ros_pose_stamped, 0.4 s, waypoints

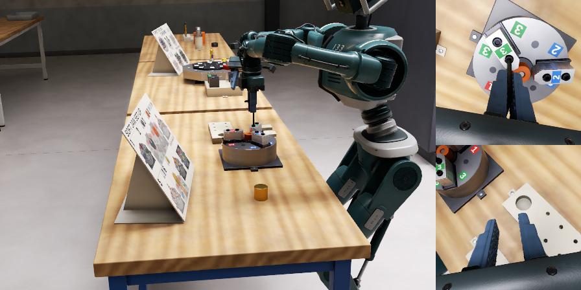R 402 -302 199, 31 55 -77, 86 -50 -1, 26. L 384 -57 175, 0 0 -100, -24 97 0, 6. Base. Camera 672 1836 692, -8 -94 -32, -100 9 -2
right_pose: {position: {x: 0.4021, y: -0.3020, z: 0.1991}, orientation: {x: -0.818, y: -0.467, z: -0.289, w: 0.171}}
right_gripper: {position: 0.0260}
left_pose: {position: {x: 0.3837, y: -0.0568, z: 0.1749}, orientation: {x: -0.121, y: 0.993, z: 0.002, w: 0.000}}
left_gripper: {position: 0.0056}
base: {forward: 0.0000, left: 0.0000, turn_left: 0.000}

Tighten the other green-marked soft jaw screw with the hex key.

right_pose: {position: {x: 0.4020, y: -0.3021, z: 0.1990}, orientation: {x: -0.818, y: -0.467, z: -0.289, w: 0.171}}
left_pose: {position: {x: 0.3826, y: -0.0619, z: 0.1748}, orientation: {x: 0.348, y: 0.938, z: -0.002, w: 0.000}}
left_gripper: {position: 0.0000}
base: {forward: -0.0001, left: 0.0001, turn_left: 0.000}
